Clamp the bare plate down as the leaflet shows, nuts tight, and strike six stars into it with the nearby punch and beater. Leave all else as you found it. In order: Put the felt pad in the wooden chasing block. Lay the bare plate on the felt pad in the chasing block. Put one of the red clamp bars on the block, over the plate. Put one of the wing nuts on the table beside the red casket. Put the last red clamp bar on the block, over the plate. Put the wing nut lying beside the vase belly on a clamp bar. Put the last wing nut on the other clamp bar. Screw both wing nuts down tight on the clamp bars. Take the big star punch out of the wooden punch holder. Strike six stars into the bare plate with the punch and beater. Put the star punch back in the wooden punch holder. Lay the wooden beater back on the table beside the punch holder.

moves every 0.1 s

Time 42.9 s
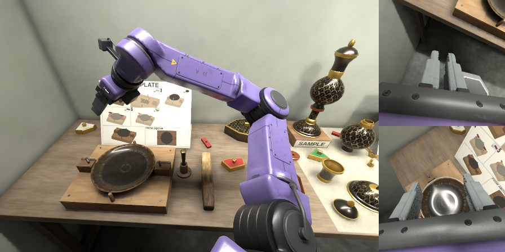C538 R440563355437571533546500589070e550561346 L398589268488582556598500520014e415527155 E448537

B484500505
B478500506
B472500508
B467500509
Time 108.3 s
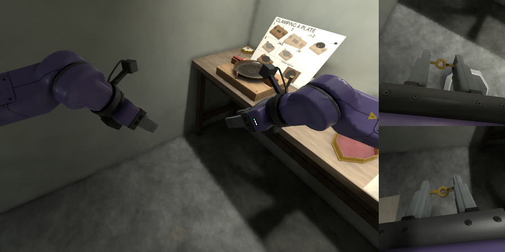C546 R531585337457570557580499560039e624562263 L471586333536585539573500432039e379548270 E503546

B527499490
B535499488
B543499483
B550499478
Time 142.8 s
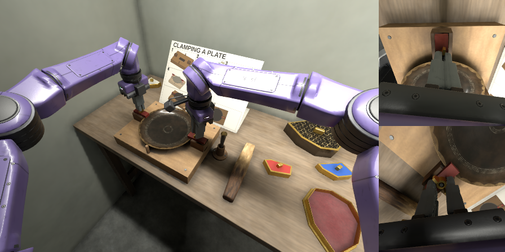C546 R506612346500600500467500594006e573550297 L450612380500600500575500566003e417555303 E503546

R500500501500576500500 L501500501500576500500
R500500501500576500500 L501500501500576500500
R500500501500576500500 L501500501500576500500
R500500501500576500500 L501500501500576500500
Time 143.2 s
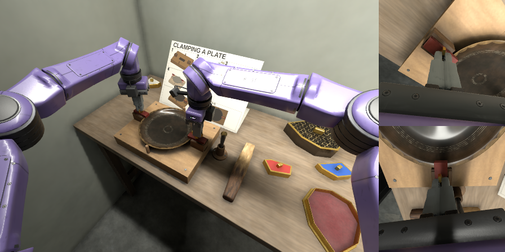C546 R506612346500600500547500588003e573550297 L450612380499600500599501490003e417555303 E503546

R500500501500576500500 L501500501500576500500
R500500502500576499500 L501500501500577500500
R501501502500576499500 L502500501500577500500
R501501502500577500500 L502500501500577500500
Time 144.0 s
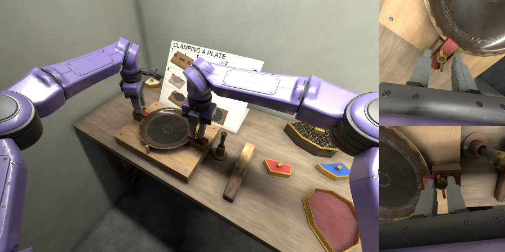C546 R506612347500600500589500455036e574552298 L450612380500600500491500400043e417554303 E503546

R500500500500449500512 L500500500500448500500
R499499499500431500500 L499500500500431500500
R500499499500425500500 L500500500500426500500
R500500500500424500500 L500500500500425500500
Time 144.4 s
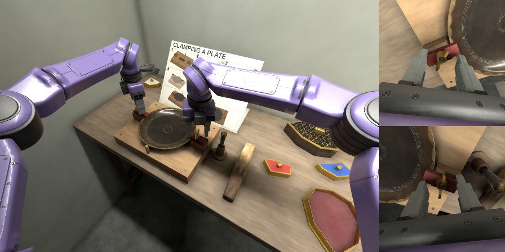C546 R506612347500600500599500514048e574551297 L450612380499600500550500414048e417555303 E503546

R501500500500424500500 L500500500500424499500
R500500500500424500500 L500500500500424499500
R500499499500424500500 L500500499500424500500
R500499499500424500500 L500499499500424500500
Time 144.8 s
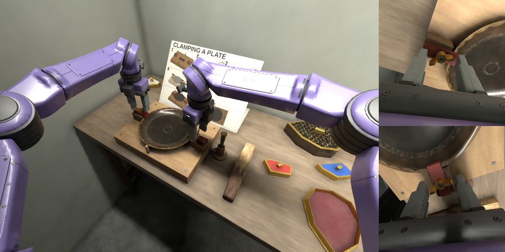C546 R506612346500600500557500582048e573550297 L450612380500600500598500478048e417555303 E503546

R500500500500424501500 L500499500500424500500
R500500500500424501500 L500499500500424500500
R500500500500424500500 L500500500500424500500
R500500500500424500500 L500500500500424500500
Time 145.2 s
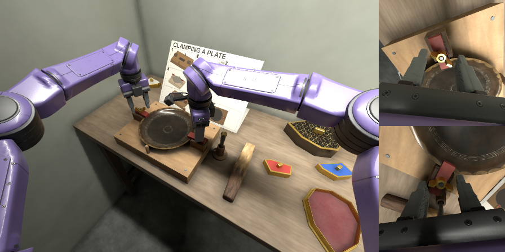C546 R506612346500600500479500598048e573550297 L450612380500600500582500557048e417555303 E503546

R500500500500424500500 L500500500500424500500
R500500500500428500500 L500500500500427500500
R500500500500447500500 L500500500500447500500
R500500500500469500500 L500500500500469500500
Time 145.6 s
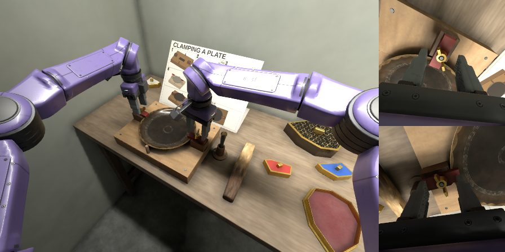C546 R506612347500600500416500555048e573549296 L450612380500600500519500598048e416556303 E503546

hold
hold
hold
hold
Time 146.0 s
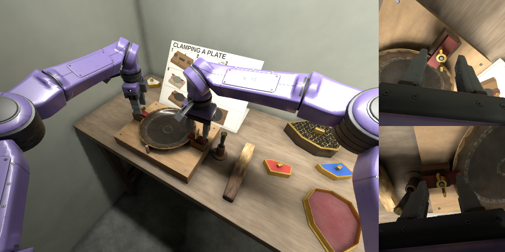C546 R506612347500600500411500545048e573549296 L450612380500600500508500600048e416556303 E503546

R500499499500523500460 L501500499500523500460
R500500499500546500460 L501500499500546500460
R500500500500566500460 L500500499500566500472
R500500500500573500485 L500499500500573500500
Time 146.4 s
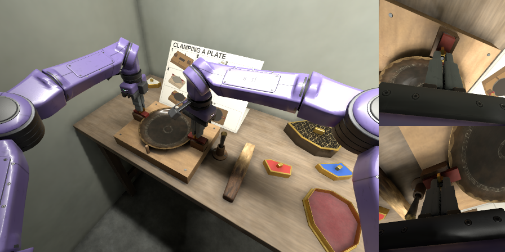C546 R506612346500600500433500574006e573549297 L450612380500600500543500590003e416556303 E503546

R500501500500575500500 L500500501500575500500
R500501501500576500500 L500500501500576500500
R500501501500576500500 L500499501501576500500
R500501501500576500500 L501499501501576500500
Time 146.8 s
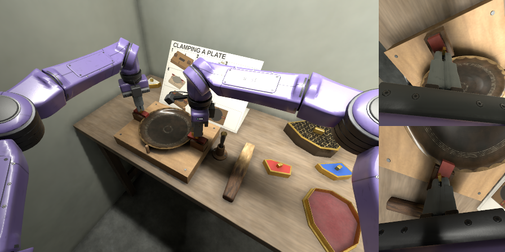C546 R506612346500600500508500600003e573550297 L450612380499600500595501531003e417555303 E503546

R500501501500576500500 L501499501500576500500
R500501502500576500500 L501499501500576500500
R500501502500576500500 L501499501500577500500
R500501502500576499500 L502499501500577500500
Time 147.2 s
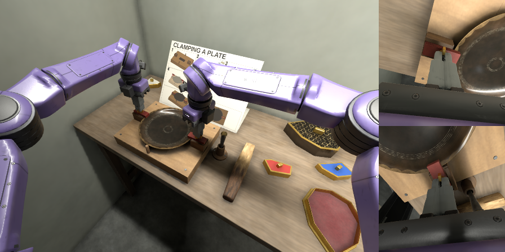C546 R506612346500600500578500562003e574551297 L450612380499600500587501451003e417555303 E503546

R500501502500576499500 L502499501500577500500
R500501502500576499500 L502499501500576500500
R501501502500577500500 L502499501500576500500
R501501503500569500540 L502499501500569500540
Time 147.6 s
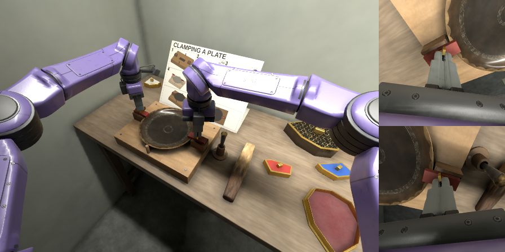C546 R506612346500600499599500485003e574551297 L450612380499600500523500403003e417555303 E503546

R501501503500531500540 L502499500500531500540
R501501502500486500537 L502499500500486500540
R500500500500449500500 L500500500500448500512
R500500499500431500500 L499500500500431500500
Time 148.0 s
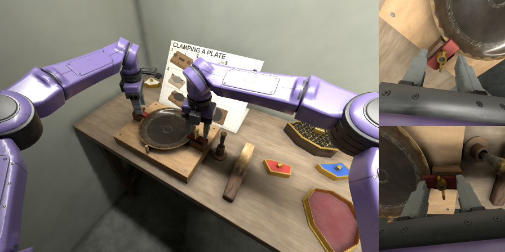C546 R506612347500600499597500475048e573552297 L450612380500600500513500401047e417554303 E503546

R500500499500426500500 L500500500500426500500
R500500500500424501500 L500500500500425500500
R500500500500424501500 L501500500500424500500
R500499500500424501500 L500500499500424499500
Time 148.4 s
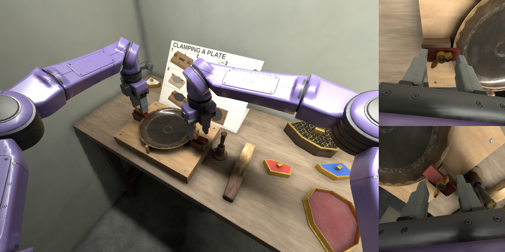C546 R506612346500600499585500553048e573551297 L450612380499600500580501441047e417555303 E503546

R500499500500424500500 L500500499500424499500
R500499500500424500500 L500500499501424500500
R500500500500424500500 L500500500500424500500
R500500500500424500500 L500500500500424500500
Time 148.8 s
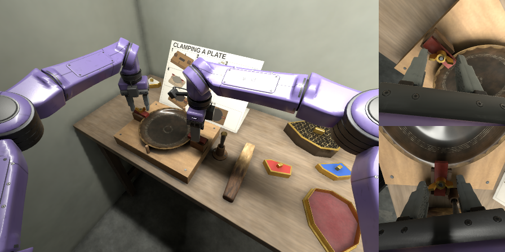C546 R506612347500600500519500598048e573550297 L450612380500600500598500519047e417555303 E503546

R500500500500424501500 L500500500500424500500
R500500500500424500500 L500500500500424500500
R500500500500424500500 L500500500500424500500
R500500500500428500500 L500500500500427500500
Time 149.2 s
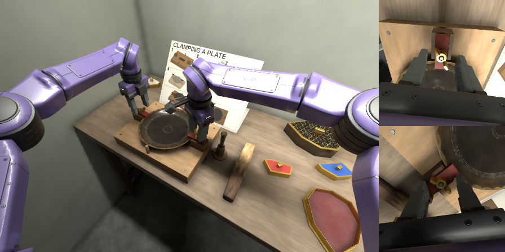C546 R506612347500600500441500581048e573549297 L450612380499600500553500585047e416556303 E503546

R500500499500447500500 L500500500500446500500
R500500499500469500500
hold
hold
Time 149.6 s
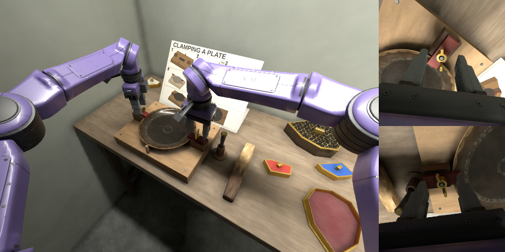C546 R506612346500600500411500546048e573549296 L450612380499600500509500600047e416556303 E503546

hold
hold
R500500500500522500460 L500499500500522500460
R500500500500544500460 L500499500500544500460
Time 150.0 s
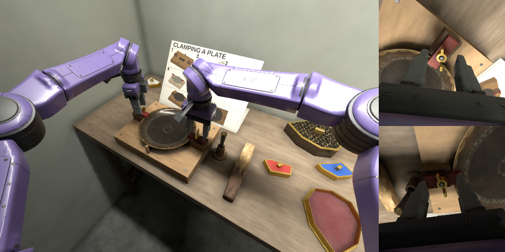C546 R506612346500600500412500548047e573549296 L450612380499600500512500599030e416556303 E503546

R500500500500563500460 L500499500500563500470
R500500500500570500484 L501500500500570500500
R500501500500572500500 L501500500500572500500
R500501500500573500500 L501500501500573500500
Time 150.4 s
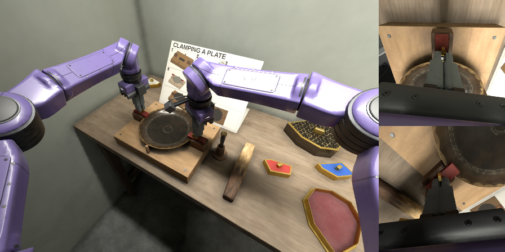C546 R506612346500600500464500593003e573549297 L450612380499600500573501569003e416556303 E503546

R500501501500573500500 L501500501500573500500
R499501501500573500500 L501500501500573500500
R499501501500574500500 L501500501500573500500
R499501502500574500500 L501500501500574500500
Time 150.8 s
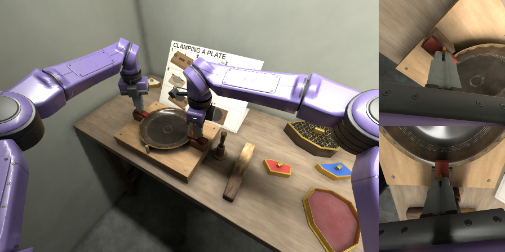C546 R506612346500600499541500591003e573550297 L450612380499600500600501497003e417555303 E503546

R500501502500574500500 L501500501500574500500
R500501502500573500500 L501500501500574500500
R500501502500573500500 L502500501500573500500
R500501502500573499500 L502500501500573500500
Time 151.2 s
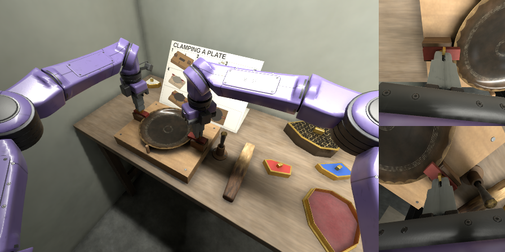C546 R506612346500600499594500535003e574551297 L450612380499600500567501426003e417555303 E503546

R500501503500573499500 L502500501500573500500
R501501503500574499500 L502499500499573500500
R501501503501574500500 L502499500499573500500
R501501503501570500500 L502499500500570501500
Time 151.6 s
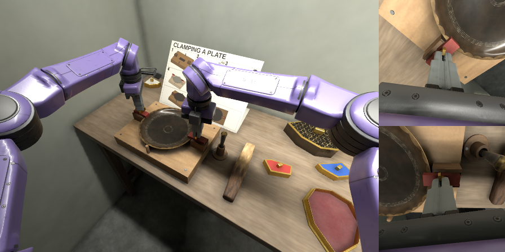C546 R506612346500600499591499458003e574552298 L450612380500600500495500400003e417555303 E503546

R501501503501551500500 L502499500500552501500
R501500500500500500500 L501500500500500500500
hold
hold
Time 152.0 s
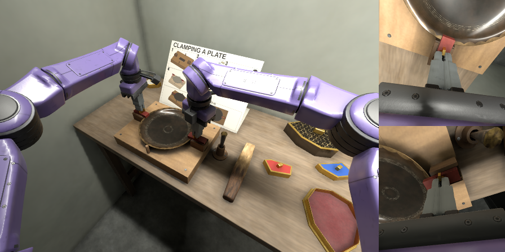C546 R506612346500600499576499435003e574552298 L450612380500600500468500405003e417554303 E503546

hold
hold
R501500500500500500500 L501500500500499500500
R501500500500511500500 L501500500500510500500
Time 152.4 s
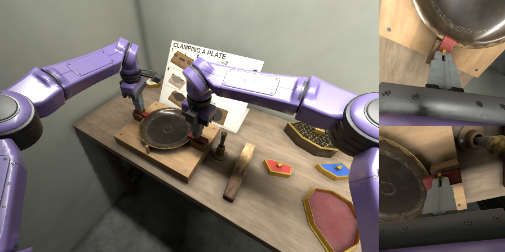C546 R506612346500600499580500440003e574552298 L450612380500600500475500403003e417554303 E503546

R501500500500523500500 L501500500500522500500
R501500500500535500500 L501500500500534500500
R501500500500541499500 L501500500500541500500
R501500500500544499500 L501500500500544500500
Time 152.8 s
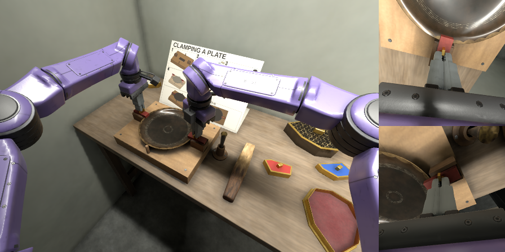C546 R506612346500600499562500421004e574553298 L450612380500600500451500413005e417554303 E503546

R501500500499543499500 L500500500500543500500
R501500500500533500500 L500500500500533500500
hold
R501500500500510500500
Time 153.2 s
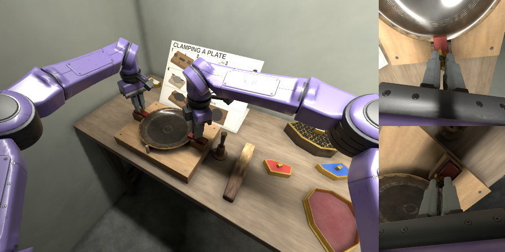C546 R506612346500600499531500405011e574553298 L450612380500600500424500435012e417554303 E503546

hold
hold
hold
R501500500500504500519 L501500500500504500517
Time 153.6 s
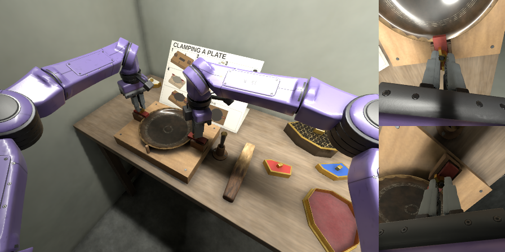C546 R506612346500600499529499404014e574553298 L450612380500600500423500436012e417554303 E503546

hold
hold
hold
R499494499 L499494500
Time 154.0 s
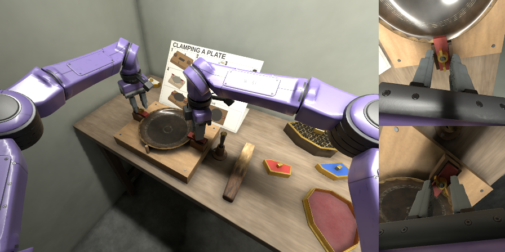C546 R506612346500600499526499404030e574553298 L450612380500600500421500438029e417554303 E503546

R499484499 L499484499
R499476500 L500475500
R500473500 L501473499
R500478500 L501478500500488500500
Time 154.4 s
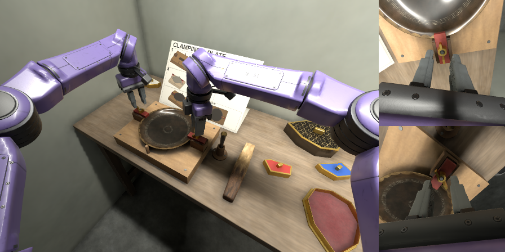C546 R506605346500600499526500404030e574551297 L450605380500600500421500439029e418552302 E503546

L500487500500467500500
L500494500500446500500
L499498500500433500500
L500500500500427500500
